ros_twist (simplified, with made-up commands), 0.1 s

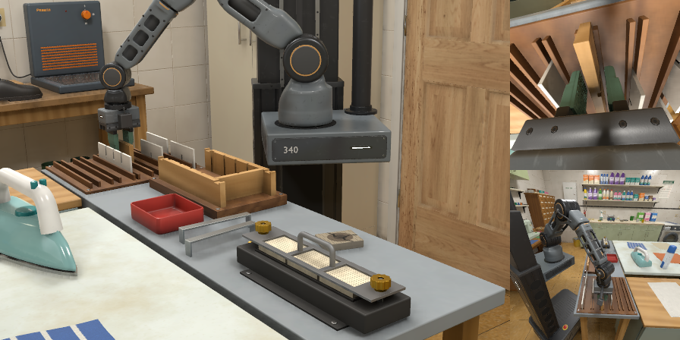R 11 -482 38, 0 1 -100, -54 84 1, 27. Base. Camera 1791 -193 460, -96 3 -27, 4 100 -2

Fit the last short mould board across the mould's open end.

twist: {linear: {x: 0.000, y: -0.001, z: -0.005}, angular: {x: 0.00, y: 0.00, z: 0.00}}
gripper: {position: 0.000}
cmd_vel: {linear: {x: 0.000, y: 0.000}, angular: {z: 0.00}}
